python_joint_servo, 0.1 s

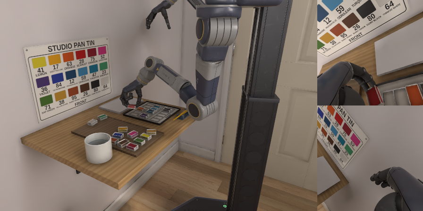R joints 92 88 -45 111 93 -98 18, 366 -383 409, 0 0 -100, 100 0 0, 96, tips 15 -12 123, 21 106 124, 4 106 125, -13 107 122, -28 104 102. L joints -69 21 28 89 -33 -77 36, 441 -75 65, 2 0 -100, -100 4 -2, 34, tips 15 -22 124, 24 -71 125, 6 -71 125, -10 -43 56, -22 -42 51. Torso joints 674. Base. Camera 117 965 495, 17 -91 -37, -98 -18 0
right.servo_j([1.609, 1.535, -0.781, 1.939, 1.619, -1.709, 0.319])
right.gripper.move(0.096)
right.move_thumb(0.015, -0.012, 0.123)
right.move_index(0.021, 0.106, 0.124)
right.move_middle(0.004, 0.106, 0.125)
right.move_ring(-0.013, 0.107, 0.122)
right.move_little(-0.028, 0.104, 0.102)
left.servo_j([-1.199, 0.374, 0.482, 1.558, -0.574, -1.351, 0.633])
left.gripper.move(0.034)
left.move_thumb(0.015, -0.022, 0.124)
left.move_index(0.024, -0.071, 0.125)
left.move_middle(0.006, -0.071, 0.125)
left.move_ring(-0.010, -0.043, 0.056)
left.move_little(-0.022, -0.042, 0.051)
torso.move(0.674)
base.move(0.000, 0.000, 0.000)

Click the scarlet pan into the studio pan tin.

left.servo_j([-1.236, 0.402, 0.440, 1.509, -0.535, -1.303, 0.577])
left.gripper.move(0.020)
left.move_thumb(0.018, -0.050, 0.115)
left.move_index(0.022, -0.057, 0.122)
left.move_middle(0.006, -0.057, 0.120)
left.move_ring(-0.011, -0.043, 0.055)
left.move_little(-0.021, -0.042, 0.051)
